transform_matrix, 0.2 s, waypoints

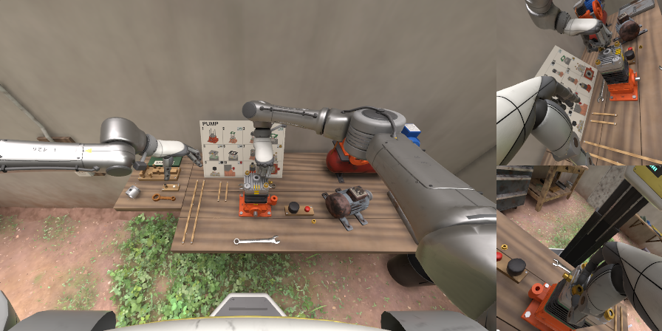R 589 -65 218, -1 1 -100, -100 -3 1, 10, tips 17 32 122, 18 70 123, 7 47 80, -11 44 71. L 548 235 280, 0 0 -100, -62 79 0, 104, tips 9 10 133, 25 -111 135, 7 -113 136, -11 -113 132. Base. Head 0 49. Camera 135 2 782, 66 0 -75, 0 -100 0
right matrix: 0.030 -0.999 -0.015 0.589 -0.999 -0.030 0.014 -0.065 -0.014 0.015 -1.000 0.218; gripper: 0.010; thumb: 0.017 0.032 0.122; index: 0.018 0.070 0.123; middle: 0.007 0.047 0.080; ring: -0.011 0.044 0.071
left matrix: -0.786 -0.618 0.002 0.548 -0.618 0.786 0.000 0.235 -0.002 -0.001 -1.000 0.280; gripper: 0.104; thumb: 0.009 0.010 0.133; index: 0.025 -0.111 0.135; middle: 0.007 -0.113 0.136; ring: -0.011 -0.113 0.132
base: 0.000 0.000 0.000
head: 0.001 0.850

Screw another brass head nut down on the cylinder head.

right matrix: -0.023 -1.000 -0.015 0.589 -1.000 0.023 0.014 -0.064 -0.013 0.016 -1.000 0.218; gripper: 0.004; thumb: 0.018 0.037 0.122; index: 0.018 0.065 0.123
left gripper: 0.103; index: 0.025 -0.112 0.135
